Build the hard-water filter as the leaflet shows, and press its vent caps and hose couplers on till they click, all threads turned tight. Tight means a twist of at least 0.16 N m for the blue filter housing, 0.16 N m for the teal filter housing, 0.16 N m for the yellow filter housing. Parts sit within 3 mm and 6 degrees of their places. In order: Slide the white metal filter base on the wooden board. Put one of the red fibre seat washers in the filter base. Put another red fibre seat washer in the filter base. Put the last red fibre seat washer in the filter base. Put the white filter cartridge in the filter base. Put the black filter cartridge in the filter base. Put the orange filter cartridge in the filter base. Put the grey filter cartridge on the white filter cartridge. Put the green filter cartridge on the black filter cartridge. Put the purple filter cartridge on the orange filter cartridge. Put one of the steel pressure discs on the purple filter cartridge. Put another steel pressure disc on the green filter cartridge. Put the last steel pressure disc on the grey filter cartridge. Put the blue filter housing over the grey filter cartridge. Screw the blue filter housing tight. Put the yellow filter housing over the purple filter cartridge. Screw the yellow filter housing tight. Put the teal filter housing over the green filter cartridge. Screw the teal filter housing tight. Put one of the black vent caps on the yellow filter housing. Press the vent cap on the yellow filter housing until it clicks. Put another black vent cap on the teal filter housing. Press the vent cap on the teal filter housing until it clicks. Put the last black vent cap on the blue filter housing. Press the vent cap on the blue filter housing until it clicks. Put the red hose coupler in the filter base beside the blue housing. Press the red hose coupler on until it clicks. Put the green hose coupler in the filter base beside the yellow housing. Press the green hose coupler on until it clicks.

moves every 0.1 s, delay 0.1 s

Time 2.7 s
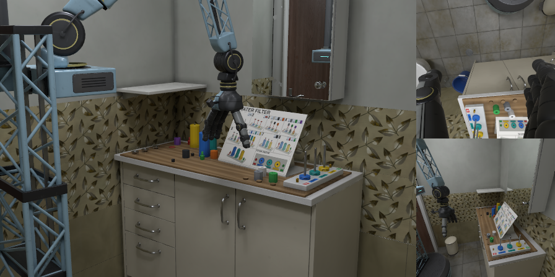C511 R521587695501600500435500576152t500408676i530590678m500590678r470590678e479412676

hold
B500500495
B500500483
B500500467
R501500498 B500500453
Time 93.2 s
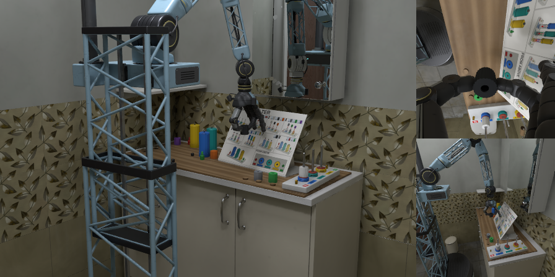C511 R546600803502600501576498565030t500472657i530600675m500525660r470594676e511421793

R543495465500513500500e523502484
R544496465500513500500e522504485
R545497466500514500500e521506487
R546498468500514500500e521509489
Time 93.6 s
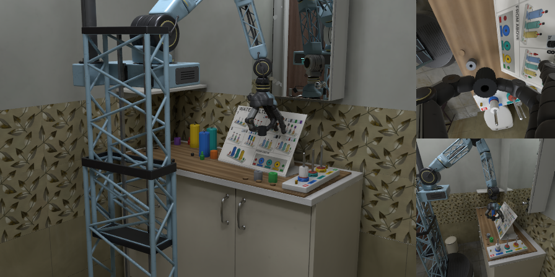C511 R565599788501600501587498549030t500472657i530600675m500525660r470594676e521422786

R549499472500513500500e520513493
R551502476500512500500e521519496
R552505480500511500500e521523499
R553507483499511499500
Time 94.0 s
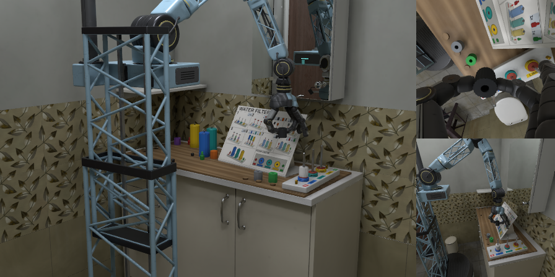C511 R585598776501600501595499531030t500472657i530600675m500525660r470594676e530428783

R552507484499510499500
R548508485500510500500
R538509488500508500500
R526511491500505499500
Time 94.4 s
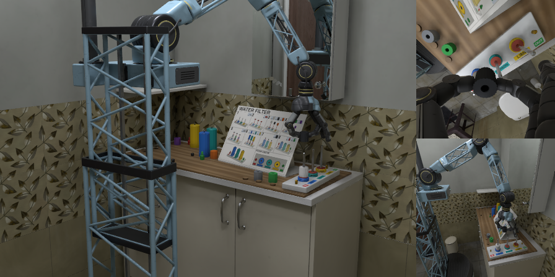C511 R607601769500600500599500516030t500472657i530600675m500525660r470594676e539439783

R512507497500502499500
hold
R500499500
hold
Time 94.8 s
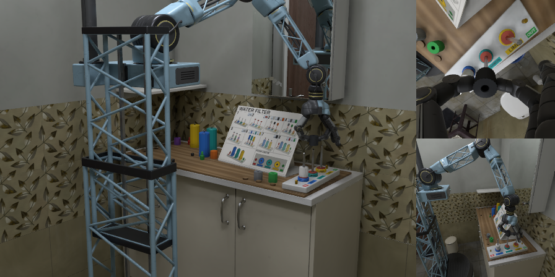C511 R614604766500600500599500511030t500472657i530600675m500525660r470594676e543445782

R500501500501500500500
R500507501503500501500
R501513501504500501500
R501515500503500501500
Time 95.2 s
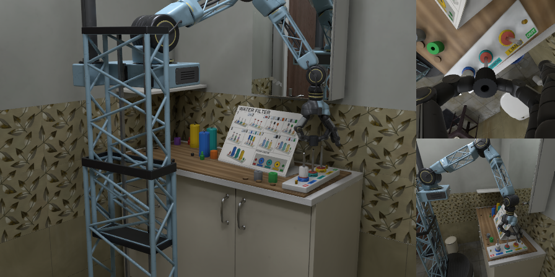C511 R614605767500600501599500511030t500472657i530600675m500525660r470594676e545445780

R500515500
R499519500e507515500
R499527500e509521501
R500533500e511524499
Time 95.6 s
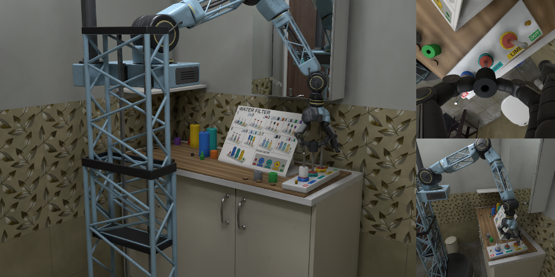C511 R614613767499600504599501511030t500472657i530600675m500525660r470594676e549450778

R501534500e512526498
R500532500e511526498
R499529500e510523497
R500522500e507516497
